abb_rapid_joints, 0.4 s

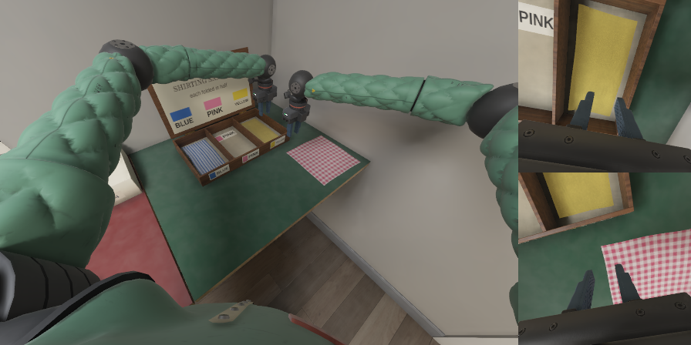R joints 92 22 -99 88 -89 81 -164, 836 30 950, 0 1 -100, 76 -65 0, 34. L joints 96 29 -108 70 100 -77 89, 974 188 950, 0 0 -100, 76 -65 0, 34. Torso joints 682. Base. Head 13 48. Camera 145 20 1439, 65 15 -75, 23 -97 0
T_ROB_R: MoveAbsJ [91.8,21.7,-99.3,87.9,-88.5,80.7,-163.5], vmax, fine, tool0;
T_ROB_R: g_MoveTo 33.8;
T_ROB_L: MoveAbsJ [96.0,28.7,-108.1,70.5,99.5,-77.1,89.4], vmax, fine, tool0;
T_ROB_L: g_MoveTo 33.7;
Set_torso [682.4];
Set_base [0.0,0.0,0.0];
Set_head [13.3,47.6];

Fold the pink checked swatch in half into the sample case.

T_ROB_R: MoveAbsJ [92.4,31.7,-100.7,96.2,-89.5,79.8,-163.6], vmax, fine, tool0;
T_ROB_L: MoveAbsJ [95.6,22.9,-107.6,72.2,99.2,-76.7,95.3], vmax, fine, tool0;
